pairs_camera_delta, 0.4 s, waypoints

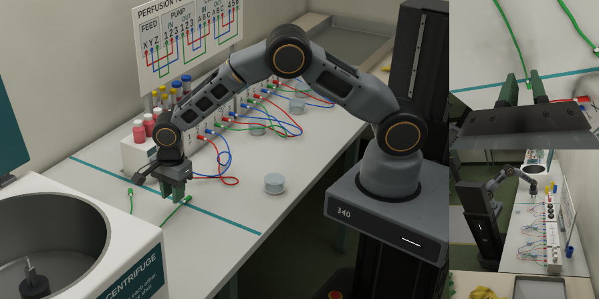R -132 113 1424, 1 85 52, -82 -29 49, 26. Base. Camera 903, -2 -85 -53

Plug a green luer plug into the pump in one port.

position x=+2 y=-12 z=-2 rotation rx=+2.4 ry=+0.7 rz=-1.7 | base forward=+0 left=+0 turn_left=+0.0
